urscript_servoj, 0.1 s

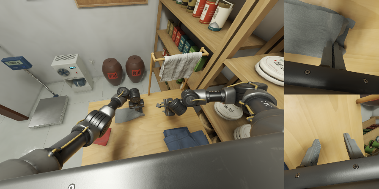R joints 56 44 -98 114 -38 -55 41, 470 -225 938, 49 10 -87, 87 0 49, 51. L joints 39 -12 -34 42 -56 -70 88, 517 -34 858, -1 -7 -100, 0 -100 7, 2. Torso joints 938. Base. Head -9 54. Camera 122 -11 1624, 58 -9 -81, -15 -99 0
servoj([0.9846, 0.7743, -1.7042, 1.9905, -0.6667, -0.9610, 0.7163]) # right
rq_move(136) # right
servoj([0.6830, -0.2049, -0.5961, 0.7259, -0.9693, -1.2223, 1.5409]) # left
rq_move(250) # left
set_torso([0.938])
set_base([0.000, 0.000, 0.0000])
set_head([-0.1489, 0.9490])

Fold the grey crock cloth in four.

servoj([0.7104, -0.2441, -0.6634, 0.6363, -0.8661, -1.2000, 1.4971]) # left
rq_move(255) # left
set_head([-0.1507, 0.9486])
